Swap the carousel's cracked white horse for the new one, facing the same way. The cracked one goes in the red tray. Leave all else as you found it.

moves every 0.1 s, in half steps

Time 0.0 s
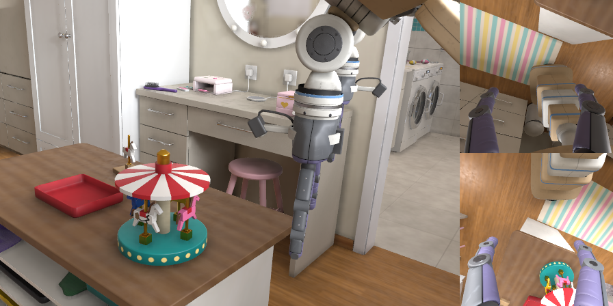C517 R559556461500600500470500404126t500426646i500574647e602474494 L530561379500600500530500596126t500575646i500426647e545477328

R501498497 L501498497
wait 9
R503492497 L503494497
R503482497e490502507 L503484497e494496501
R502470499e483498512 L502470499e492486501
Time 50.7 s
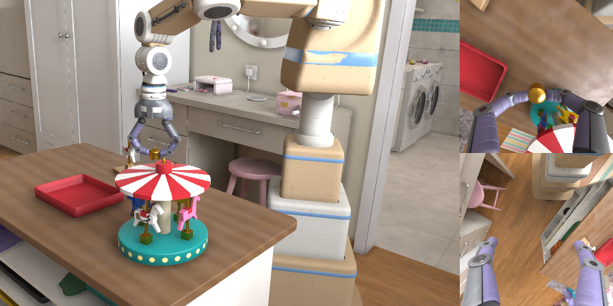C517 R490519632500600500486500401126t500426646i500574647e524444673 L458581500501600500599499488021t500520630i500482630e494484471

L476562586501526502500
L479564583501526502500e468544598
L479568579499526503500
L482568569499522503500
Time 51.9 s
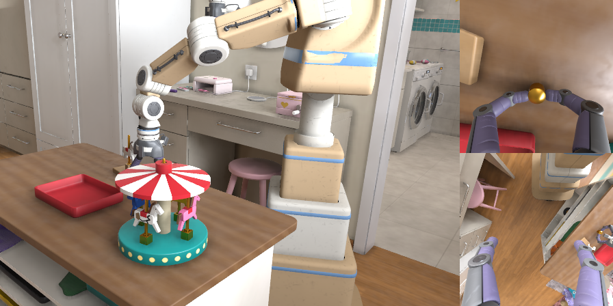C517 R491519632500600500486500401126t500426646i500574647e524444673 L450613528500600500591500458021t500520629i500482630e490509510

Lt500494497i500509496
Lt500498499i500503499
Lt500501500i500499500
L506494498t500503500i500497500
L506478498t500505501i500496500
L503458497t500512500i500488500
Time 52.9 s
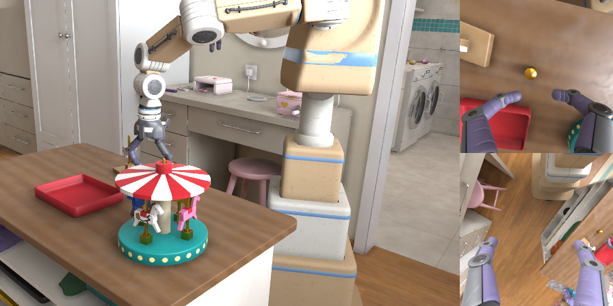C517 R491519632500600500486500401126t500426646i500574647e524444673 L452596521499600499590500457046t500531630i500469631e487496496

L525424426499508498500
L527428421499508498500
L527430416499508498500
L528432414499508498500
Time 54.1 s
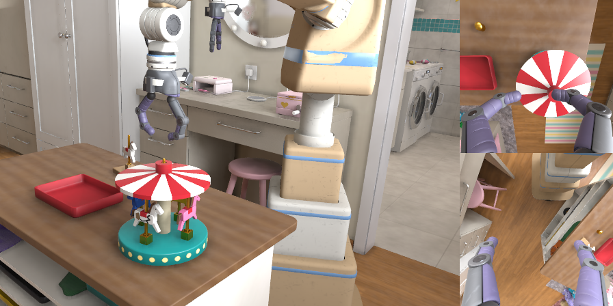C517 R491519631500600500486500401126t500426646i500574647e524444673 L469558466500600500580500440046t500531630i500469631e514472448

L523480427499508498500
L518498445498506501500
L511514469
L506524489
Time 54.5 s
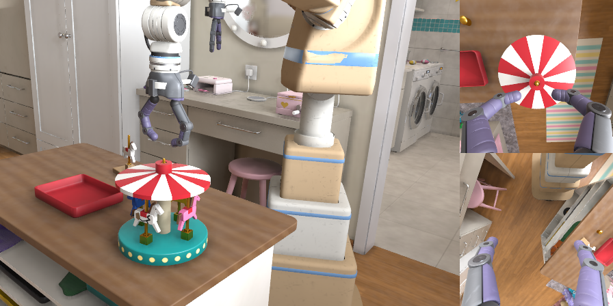C517 R491519631500600500486500401126t500426646i500574647e524444673 L472558455500600500578500437046t500531630i500469631e521473443

L502516499
L503504501
hold
hold
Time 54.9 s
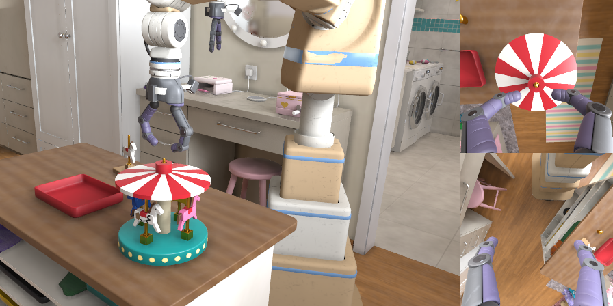C517 R490519632500600500486500401126t500426646i500574647e524444673 L472561455500600500578500437046t500531630i500469631e521474443

L503510501
L502526499
L504532498
L503532501500500500500
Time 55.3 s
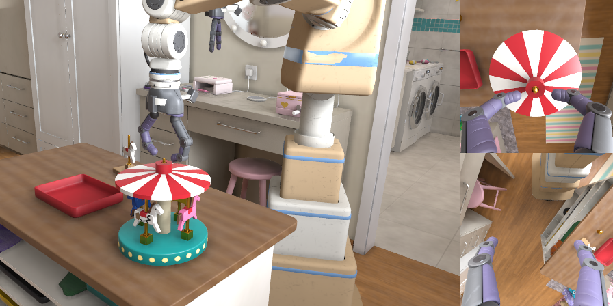C517 R490519631500600500486500401126t500426646i500574647e524444673 L472567454500600500578500438046t500531630i500469631e520476443

L503528503
L503524503
L503514501
hold
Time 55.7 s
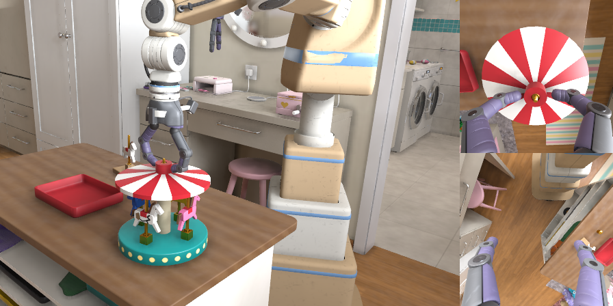C517 R490519631500600500486500401126t500426646i500574647e524444673 L472572455500600500578500438046t500531630i500469631e519478444

hold
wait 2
Lt500490500i500512500
hold
Lt500488500i500512500
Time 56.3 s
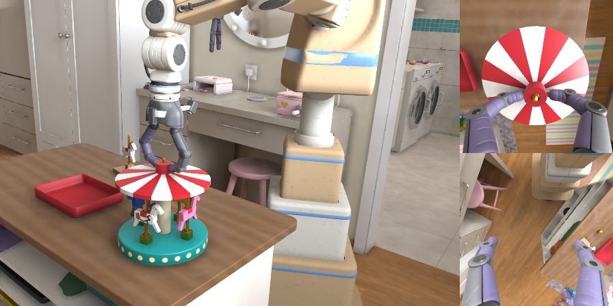C517 R490519632500600500486500401126t500426646i500574647e524444673 L472572455500600500578500437032t500524630i500476631e519478443

Lt500500499i500501498
Lt500498497i500506495
Lt500495496i500512493
L503486501i500512494
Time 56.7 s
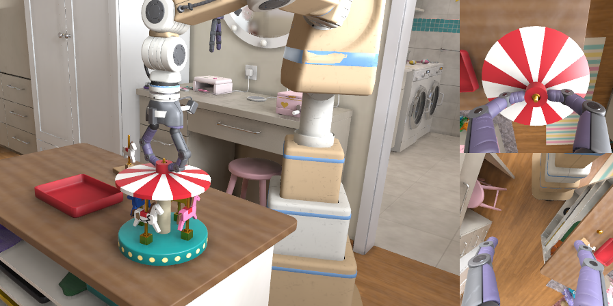C517 R490519631500600500486500401126t500426646i500574647e524444673 L472572455500600500578500437029t500523629i500477630e519478444

L503466501t500492497i500514494
L503448503
L503440503t500491497
L503438503e500472504
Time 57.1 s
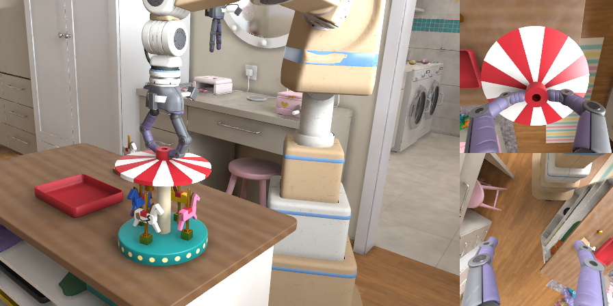C517 R491519631500600500486500401126t500426646i500574647e524444673 L472563455500600500578500438027t500522629i500478630e521476443

L502436506
L505436517
L511442536
L517460560e490472513
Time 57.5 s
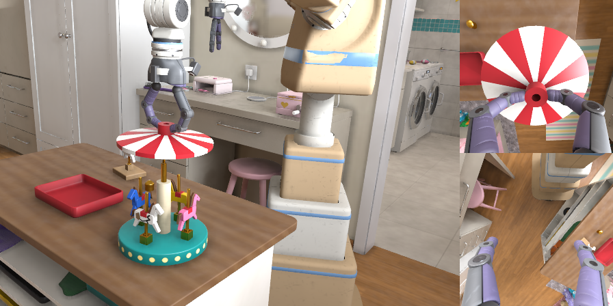C517 R490519631500600500486500401126t500426646i500574647e524444673 L473551458499600500578500438027t500522629i500478630e522471443

L523486584e483478516
L527512597e472490521
L527532597e465500524
L526544596e455506532
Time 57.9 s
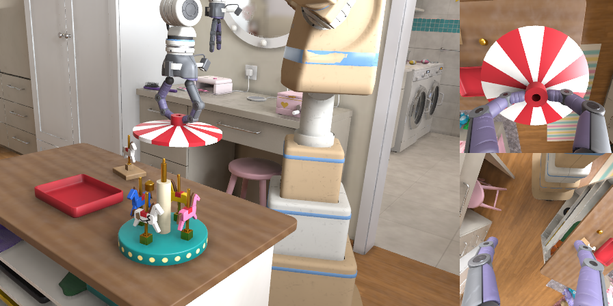C517 R491519632500600500486500401126t500426646i500574647e524444673 L477553477500600499578500438027t500522629i500478630e517468447

L525554594e450512537
L523562590e444522546
L522570582e444526548
L521578574
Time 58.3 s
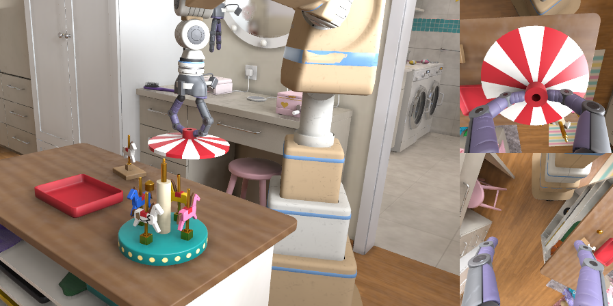C517 R490519632500600500486500401126t500426646i500574647e524444673 L481566495500600499578499438027t500522629i500478630e506471456

L520586567
L516590556
L513596546
L511596535e480580535
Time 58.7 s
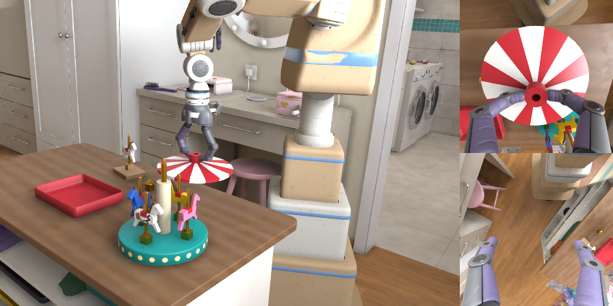C517 R490519632500600500486500401126t500426646i500574647e524444673 L485586508500600499578499438027t500522629i500478630e496483467

L509590522
L507578512
L503556503
L503540501
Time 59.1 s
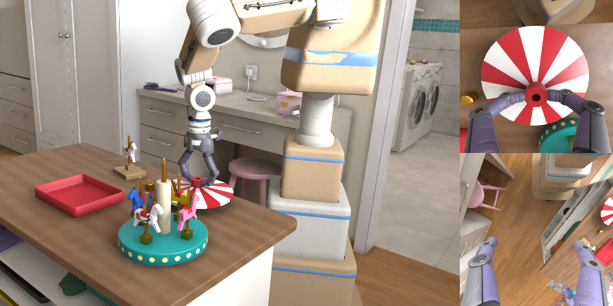C517 R491519632500600500486500401126t500426646i500574647e524444673 L486602511500600499578499437027t500522629i500478630e495496472

L502530499
L503520501
hold
hold
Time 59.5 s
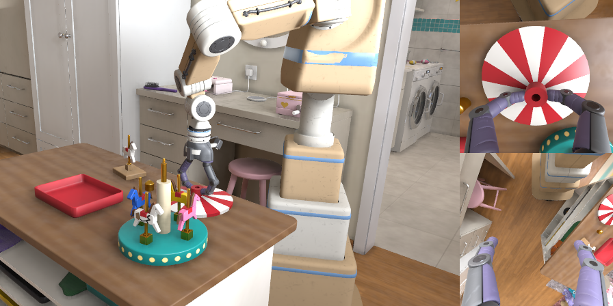C517 R491519632500600500486500401126t500426646i500574647e524444673 L486608511500600499578500437027t500522629i500478630e495500473

hold
Lt500496498i500507498
Lt500500499i500501500
Lt500502500i500498500
L502492499t500504500i500496499
L502476499t500506500i500494499
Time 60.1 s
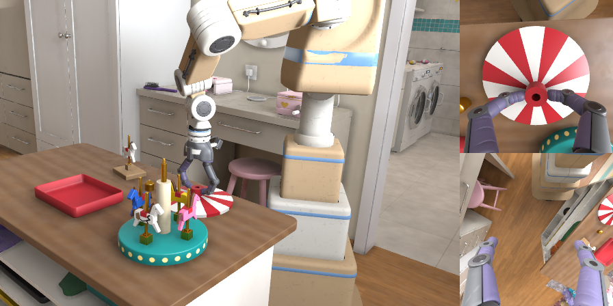C517 R491519632500600500486500401126t500426646i500574647e524444673 L486607511500600500578500438032t500524629i500475630e495500473

L502458499t500506501i500494500
L499440494500502500500i500497501e499460487
L497428484500504500500e504450479
L491418465499510498500e515444463
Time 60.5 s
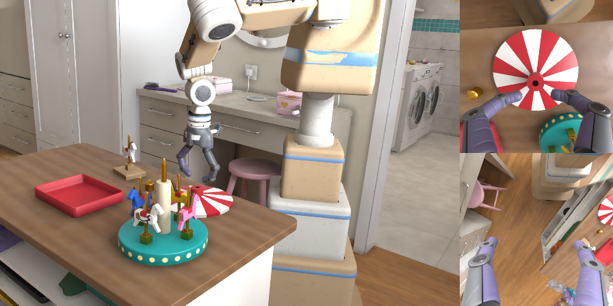C517 R490519632500600500486500401126t500426646i500574647e524444673 L485596509499600500577500436043t500530630i500471631e496491469

L486414447499514498500t500499500e525438452
L482420434500516500500
L478428424500518500500
L477434421499520498500
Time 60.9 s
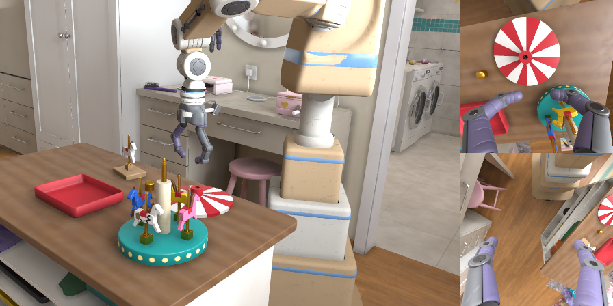C517 R491519632500600500486500401126t500426646i500574647e525444673 L481579495499600500569501428042t500529630i500471631e504480456

L476436414497520499500
L476442413497522499500
L475448411497522499500
L474452409498522501500e530480478
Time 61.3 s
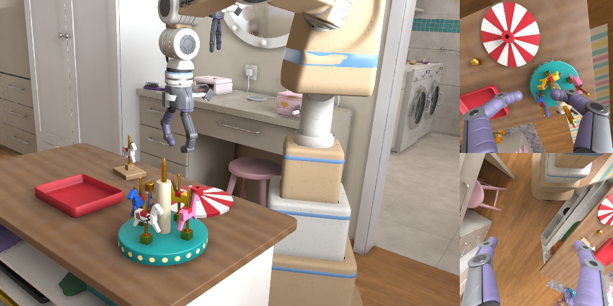C517 R491519631500600500486500401126t500426646i500574647e525444673 L475567476500600500556500417042t500529630i500471631e514475447

L474460409498522501500
L472468403498524501500
L473478401498526501500
L474500409497524499500
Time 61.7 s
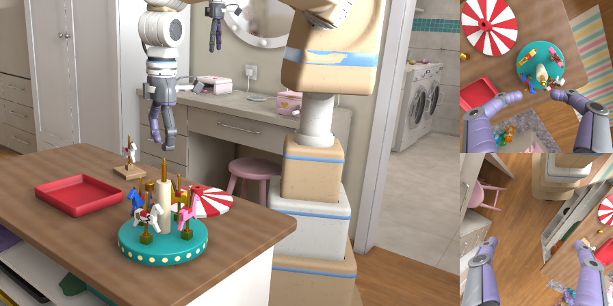C517 R490519631500600500486500401126t500426646i500574647e524444673 L469560455500600501541501409042t500529630i500471631e519473444

L476522419497520499500
L482544442496514502500
L492556466496508502500
L498552486e482536510
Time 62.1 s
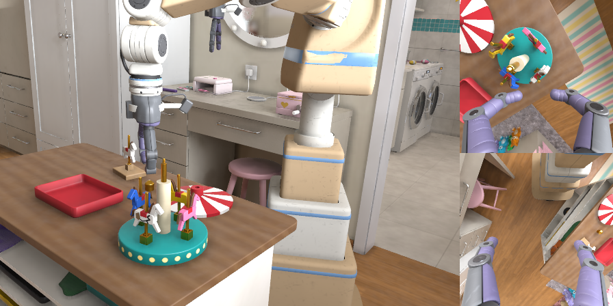C517 R490519631500600500486500401126t500426646i500574647e524444673 L465569442501600500531500405042t500529630i500471631e514477447

L501536497e489532505
L503518501
hold
hold
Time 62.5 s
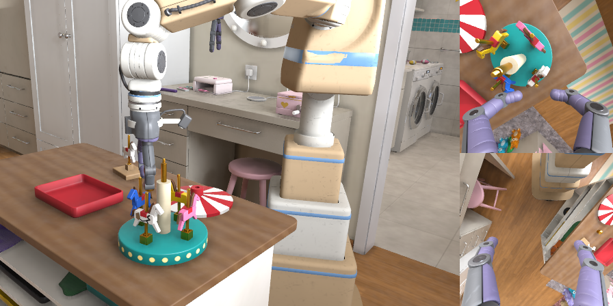C517 R491519631500600500486500401126t500426646i500574647e524444673 L465575441501600500531499405042t500529630i500471631e513481447

hold
L505510502501500502500t500489500i500512500
L508522503t500497499i500504499
L506526504t500496500i500504500
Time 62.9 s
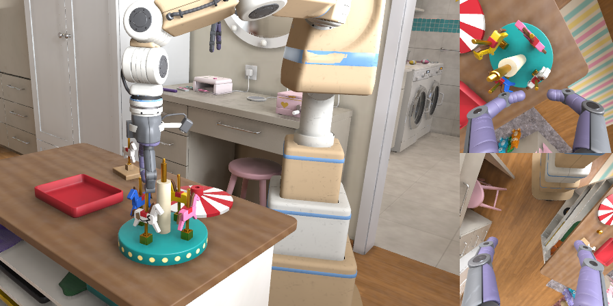C517 R491519631500600500486500401126t500426646i500574647e524444673 L465577441500600500531500405029t500523630i500477631e514482447

L505526502t500499500i500505500
L503524501t500498500i500505500
L503520501t500497500i500505500
L503510503t500496500
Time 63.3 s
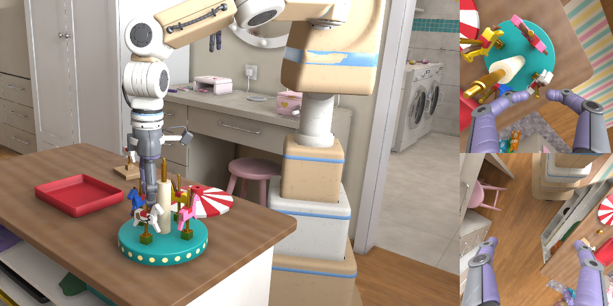C517 R490519632500600500486500401126t500426646i500574647e524444673 L465583441500600500531500405024t500522630i500481631e513485448

L503502503
Lt500500499i500504499
Lt500497497i500509496
Lt500500499i500503499
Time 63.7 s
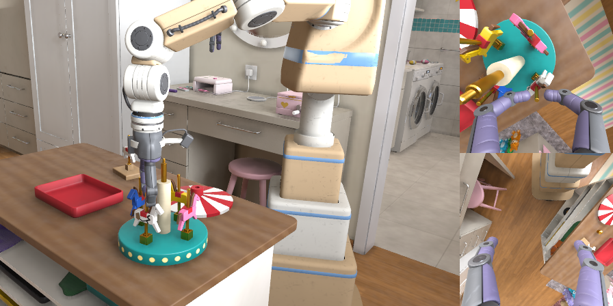C517 R491519632500600500486500401126t500426646i500574647e524444673 L466584442500600500531500405020t500520630i500483630e513486448

Lt500499501i500498501
Li500495502
hold
hold
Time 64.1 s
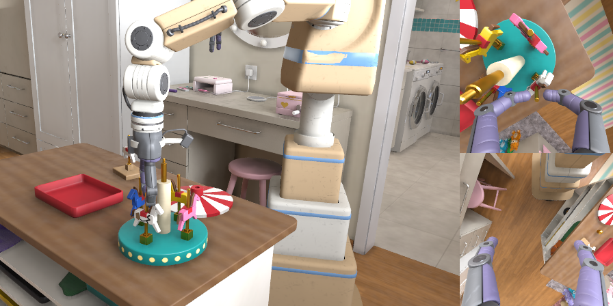C517 R490519631500600500486500401126t500426646i500574647e524444673 L466584442500600500531500405018t500518630i500483630e513486448

L500496500
hold
L501496502
hold
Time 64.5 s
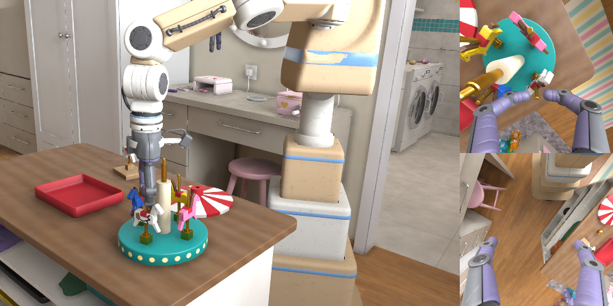C517 R490519631500600500486500401126t500426646i500574647e524444673 L465584441500600500531500405019t500518630i500483630e512486448

hold
L501496502
hold
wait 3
Lt500494500i500505500
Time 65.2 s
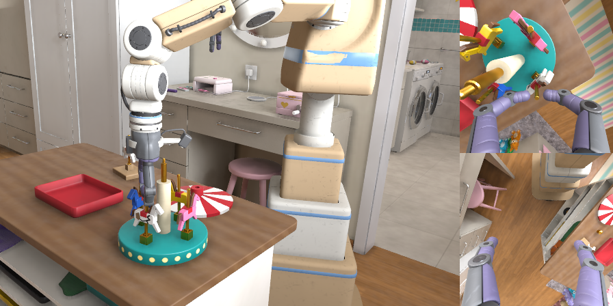C517 R491519631500600500486500401126t500426646i500574647e524444673 L465584441500600500531500405019t500518630i500483630e512486448

hold
Lt500494500
Lt500496500i500505500
Li500505500
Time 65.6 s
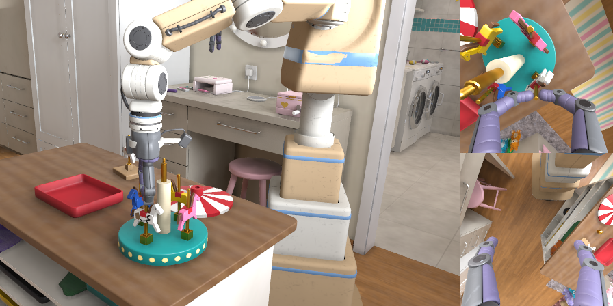C517 R490519631500600500486500401126t500426646i500574647e524444673 L465584441500600500531500405006t500511630i500489630e512486448

Lt500497500i500505500
Lt500501500i500501500
Lt500499498i500503498
Lt500497497i500505496
Lt500496497i500506496
L503486501t500495498i500506497
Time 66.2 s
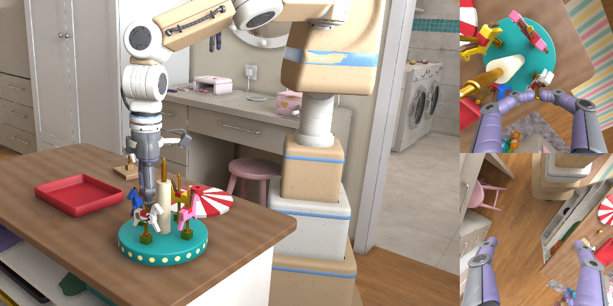C517 R490519631500600500486500401126t500426646i500574647e524444673 L465584441500600500531500405003t500511629i500491630e512486448

L503466501t500496498
L498452501501498502500
L493446499501490502500
L481452495503474503500i500506497
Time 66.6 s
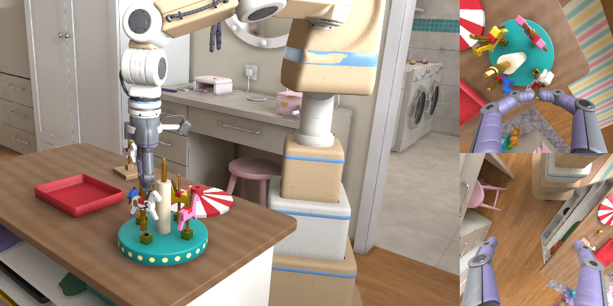C517 R491519632500600500486500401126t500426646i500574647e524444673 L464576441499600500534501406003t500510629i500491630e514482447

L465458493507456506500
L459466496509442507500
L457470501511434506500
L462476508513430505500
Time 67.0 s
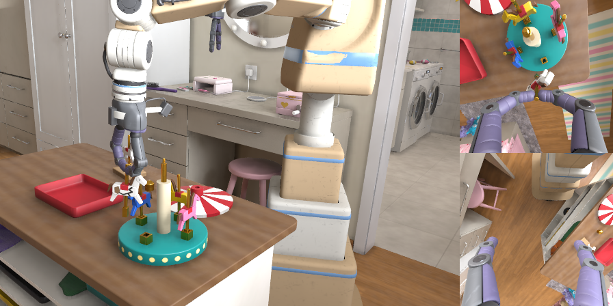C517 R490519631500600500486500401126t500426646i500574647e524444673 L455569440493600506568509427003t500510629i500491630e509482451

L467480514516430506500
L473484523518430506500
L478488529517430504500
L483492536518430501500
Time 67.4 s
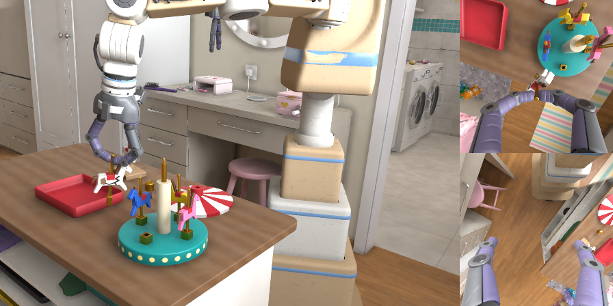C517 R491519631500600500486500401126t500426646i500574647e524444673 L447566444485598512595518473003t500510629i500491630e508483452

L490498541520432502500
L496506545522436501500
L501514548522442499500
L504524540517456499500
